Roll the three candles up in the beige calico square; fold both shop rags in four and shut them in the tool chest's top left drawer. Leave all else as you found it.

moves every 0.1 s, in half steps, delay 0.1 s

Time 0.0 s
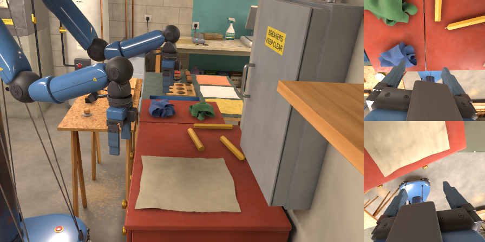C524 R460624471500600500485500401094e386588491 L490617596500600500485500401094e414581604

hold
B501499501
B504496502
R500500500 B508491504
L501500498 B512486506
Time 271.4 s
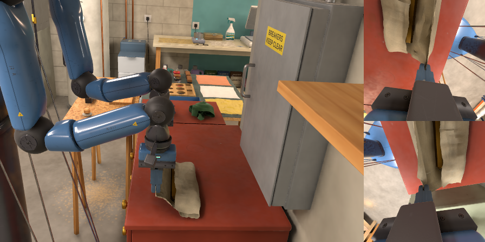C524 R489639440499600500600501505002e412601439 L486639504500600500400500495003e416599538

R512492501 L512492501
R518490501 L518488501
R522488500 L522486500
R524484502 L522486500
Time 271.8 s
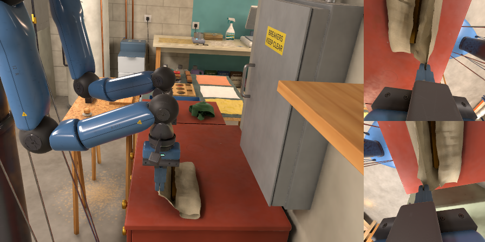C524 R493637441499600500600501505002e417600439 L490637505500600500400500495003e420598537

R526484502 L524484500
R526486502 L526484502
R526488502 L526488502
R526492502 L526492500
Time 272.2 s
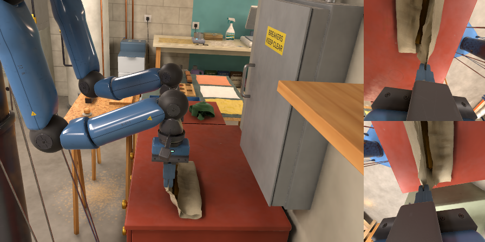C524 R499634441499600500600501505002e423599439 L496634505500600500400500495003e425597535

R528496502 L528496500
R530498502 L528498502
R530500502 L528500502
R530502502 L530502502
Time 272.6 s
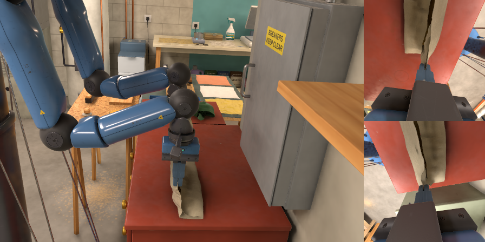C524 R506634441499600500600501505002e430598439 L502633505500600500400500495003e431595534

R528504502 L530504502
R528506502 L526506502
R526510500 L526508502
R524512500 L524512502
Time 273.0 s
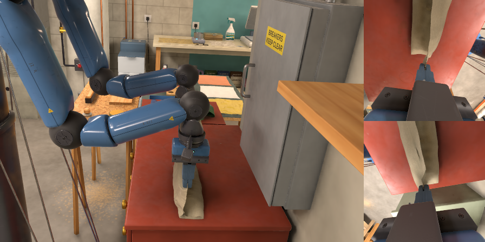C524 R511635442499600500600501505002e434596439 L508634505500600500400500495003e434593533

R522514500 L524516502
R524516502 L524518502
R524518502 L522518502
R522518500 L522516500
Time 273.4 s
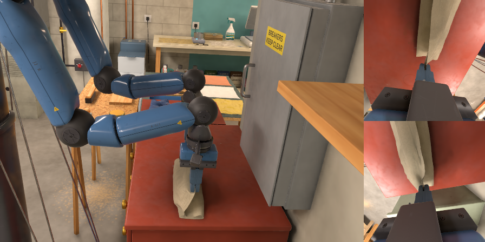C524 R517639442499600500600501505002e438595440 L513638506500600500400500495003e438591532

R518516501 L520516500
R516514501 L516512503
R512508501 L512508501
R508504501 L506506502
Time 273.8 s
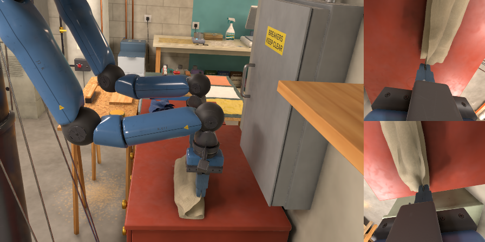C524 R521642442499600500600501505002e442593440 L517642506500600500400500495003e442589532

L504502500
R500500500
L500498500
hold
hold
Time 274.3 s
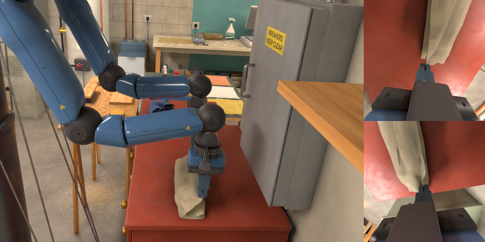C524 R521643442499600500600501505002e443593440 L518642506500600500400500495003e443589531

R500502500 L500502500
R502504500 L502504500
R504508500 L504508500
R506512500 L506512500
R508516499 L508516499
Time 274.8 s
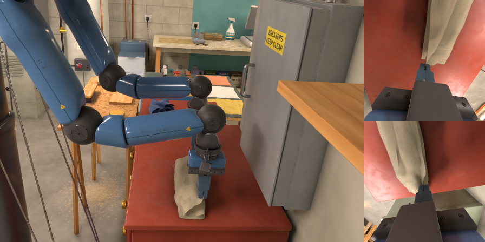C524 R522644442499600500600501505002e443593440 L519643506500600500400500495003e443589531

R510518501 L510518501
R510520501 L508520501
R508520501 L508520499
R506518500 L506518500
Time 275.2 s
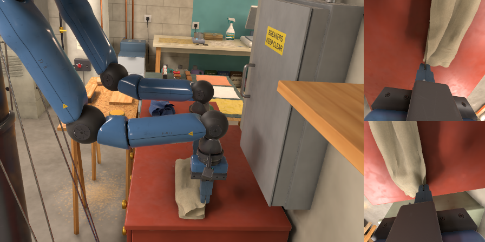C524 R524648443499600500600501505002e445592440 L521647506500600500400500495003e445587531

R504518500 L504518500
R504518500 L502518500
R502514500 L502514500
R500510500 L502510500
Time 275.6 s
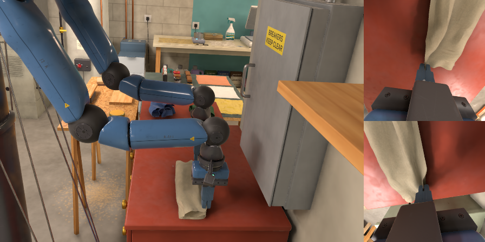C524 R525652443499600500600501505002e446591440 L522652506500600500400500495003e446587531

R500506500 L500506500
R500504500 L498504502
hold
hold
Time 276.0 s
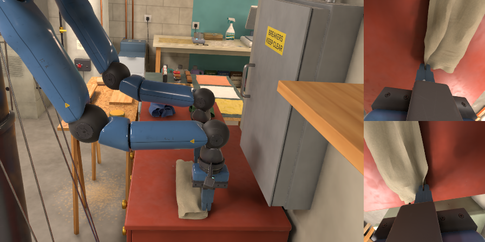C524 R525654443499600500600501505002e446591440 L522653506500600500400500495003e446587531

L500500500
hold
hold
hold
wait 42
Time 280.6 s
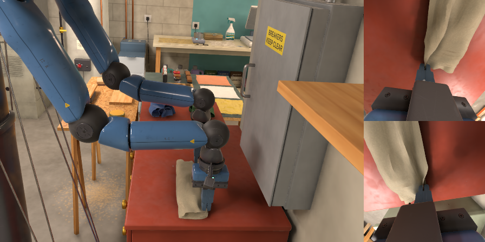C524 R525654443499600500600501505002e446591440 L522653506500600500400500495003e446586531

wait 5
R500500498500500500510 L500500500500500500504
R500500498500500500506
R500498500500500500508 L500500502500500500507
R500498500
R500498500500498500510 L500498502500500500505
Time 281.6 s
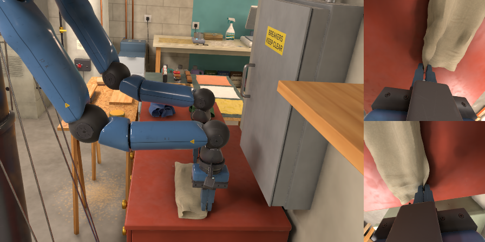C524 R525654442499600500600501505006e446591440 L522654506500600500400500495010e446586531

hold
R500500498500500500504 L500498500500500500505
R500498498 L500498502
R502496496500500500504 L500496504500500500504
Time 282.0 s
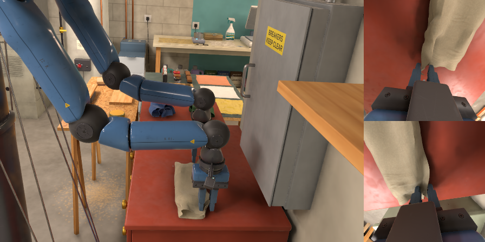C524 R525654442499600500600501506019e446591440 L522653506500600500400500495020e447586531

R502494494 L499494508
R501490490500500500504 L499490510500500500503
R501484486 L501486516
R501480484500500500504 L500480520500500500504
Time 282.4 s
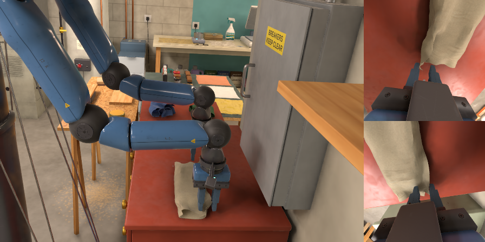C524 R526652440499600500600501506027e446591439 L522651509500600500400500495027e446587532

R499476482 L496476522
R496470480500500500506 L494470523500500500506
R492462481 L490462523
R488456481500500500506 L486456523500500500507
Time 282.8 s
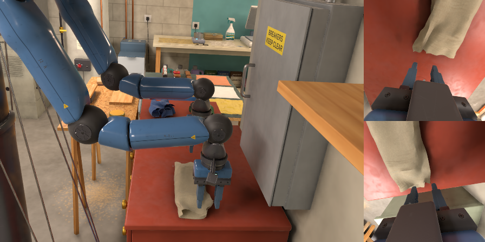C524 R525646436499600500600501506037e446591438 L521646513500600500400500495037e444588534

R484450479 L482450524
R482448479498500500505 L480450524500500502504
R485454483 L484454521
R487462485 L485460517
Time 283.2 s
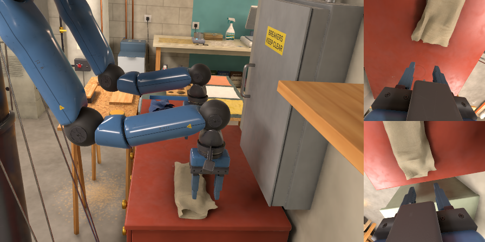C524 R522634431500600500600500506048e444592436 L517634519500600500400500495048e441590537

R491472489 L489472513
R496482494 L495482508
R498492498
L500498500502500500503
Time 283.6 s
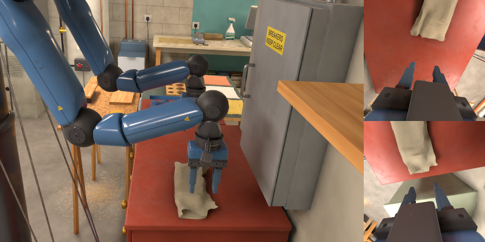C524 R520630430499600500600501506048e444592436 L516629521500600500400500495048e440591537

R500500500
hold
hold
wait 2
R498502506 L500502494500500500496
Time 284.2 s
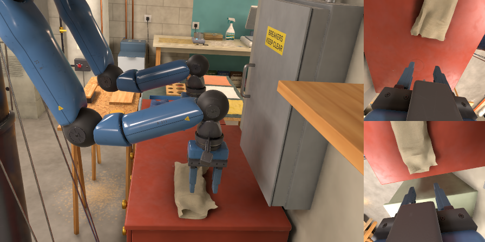C524 R520630430499600500600501506048e444592436 L516629521500600501400500495051e440591537

R499506514500500500491 L501506484500500500489
R498512528 L502512470
R497516540500500500481 L503516458500500500480
R498520550 L504520448
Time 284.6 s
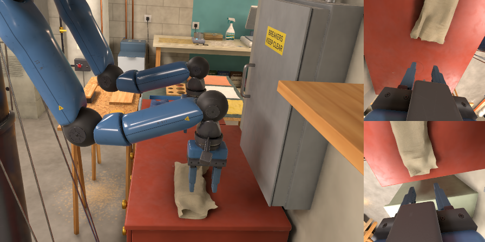C524 R520632434499600500600501506041e443593438 L516631516500600501400500495034e441590535

R499524556502500500486 L505524439498500498490
R497526558 L505524435
R497526558500500500492 L503524438500500500492
R498524554 L501524444
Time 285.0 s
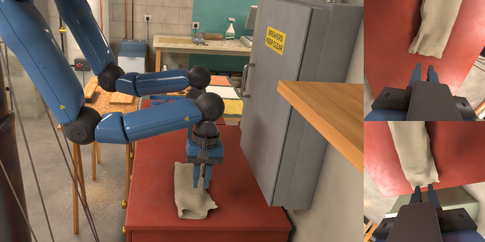C524 R520637445499600500600501506019e442593441 L517636504500600500400500495019e442589531

R498524546500500500497 L502524450500500500497
R499524536 L503524462
R498524528 L504524470
R498522522 L500524478
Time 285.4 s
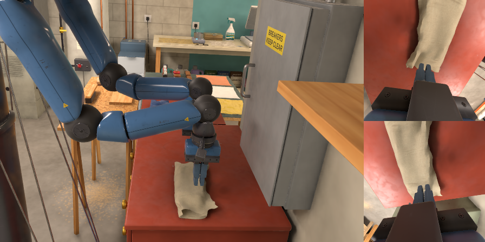C524 R520642455499600499600501506006e442593444 L518642493500600501400500495006e445586526

R497520516502500500493 L501522482498500500494
R499520512 L501520486
R499518512 L499518488
R499512508 L499512490
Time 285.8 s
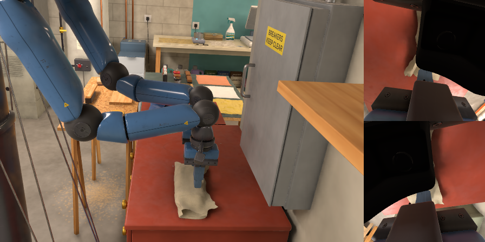C524 R519647459499600500600501506000e441593445 L518647489499600500400499495000e446585524

R498506504 L500508494
R500502502
L500500500
hold
